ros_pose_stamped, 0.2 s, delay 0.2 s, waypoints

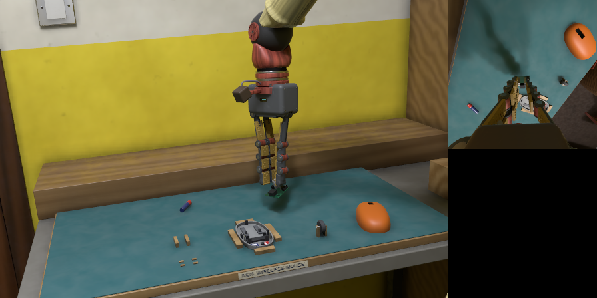R 570 108 100, -9 7 -99, -95 -30 7, 18. Camera -240 569 429, 88 -39 -28, -42 -91 -7
pose: {position: {x: 0.5702, y: 0.1085, z: 0.1005}, orientation: {x: 0.805, y: -0.590, z: -0.057, w: 0.001}}
gripper: {position: 0.0175}

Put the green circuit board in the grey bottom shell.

pose: {position: {x: 0.5555, y: 0.1483, z: 0.1005}, orientation: {x: 0.915, y: -0.385, z: -0.122, w: 0.013}}
gripper: {position: 0.0128}
